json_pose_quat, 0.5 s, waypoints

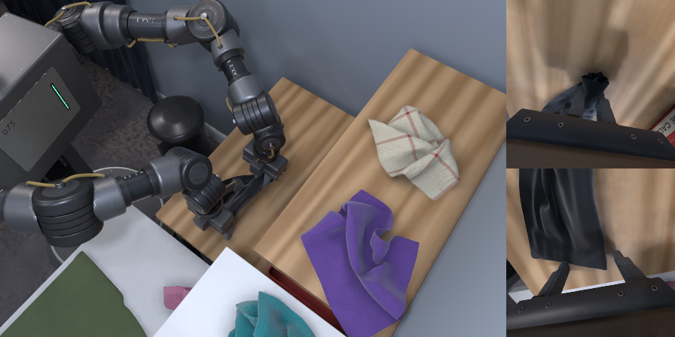R 577 9 821, 0 0 -100, 98 -20 0, 81. L 630 186 818, -2 -12 -99, 98 -19 0, 19. Base. Camera 858 -269 1842, -23 41 -88, 90 44 -3
{"right": {"position": [0.577, 0.009, 0.821], "rotation": [0.001, 0.774, 0.634, -0.001], "gripper": 0.081}, "left": {"position": [0.630, 0.186, 0.818], "rotation": [0.038, 0.771, 0.633, -0.047], "gripper": 0.019}, "base": [0.000, 0.000, 0.000]}

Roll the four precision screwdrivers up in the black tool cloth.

{"right": {"position": [0.578, 0.009, 0.814]}, "left": {"position": [0.630, 0.186, 0.816], "rotation": [0.039, 0.771, 0.634, -0.046], "gripper": 0.018}}
